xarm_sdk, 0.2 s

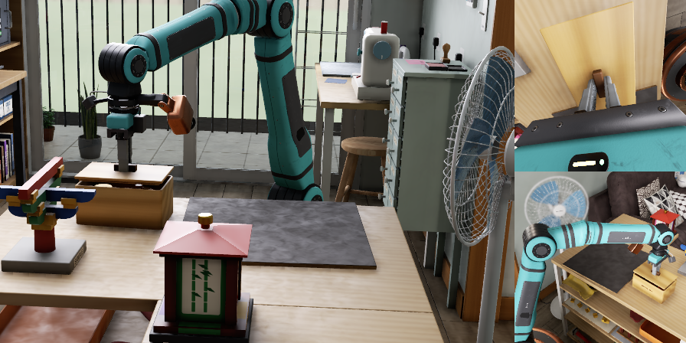R 747 -243 125, -1 0 -100, -99 -14 1, 16. Camera 2402 487 613, -93 -24 -27, -26 97 3
arm.set_servo_cartesian([746.7, -243.4, 125.2, 179.7, 0.2, -81.7])
arm.set_gripper_position(120)

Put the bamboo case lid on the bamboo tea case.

arm.set_servo_cartesian([746.3, -242.5, 116.7, 179.7, 0.2, -81.7])
arm.set_gripper_position(56)
